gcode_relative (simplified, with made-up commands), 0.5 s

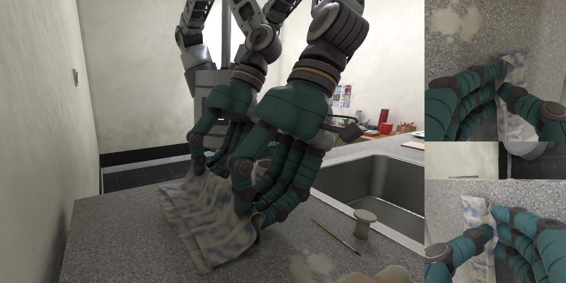R 754 173 58, 33 -34 -88, -62 63 -47, 0, tips 0 -17 232, 37 5 233, 0 11 235, -37 2 234. L 890 316 59, 33 -34 -88, 61 -64 47, 0, tips 0 17 232, 37 0 233, 0 -11 235, -37 -4 233. Camera 1263 364 288, -91 -31 -28, -32 95 0

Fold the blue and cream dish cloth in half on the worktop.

T1 G91 G1 X-12.2 Y13.1 Z-13.8 A0.0 B0.0 C0.0 S4.6
T1 M100 (thumb) 0.0 -14.4 2.9
T1 M100 (index) 0.0 14.3 2.2
T1 M100 (middle) 0.0 16.2 2.0
T1 M100 (ring) 0.0 17.3 1.6
T2 G91 G1 X-11.7 Y13.3 Z-14.3 A0.0 B0.0 C0.0 S4.6
T2 M100 (thumb) 0.0 14.5 2.7
T2 M100 (index) 0.0 -18.3 2.1
T2 M100 (middle) 0.0 -16.1 1.9
T2 M100 (ring) 0.0 -15.9 1.9
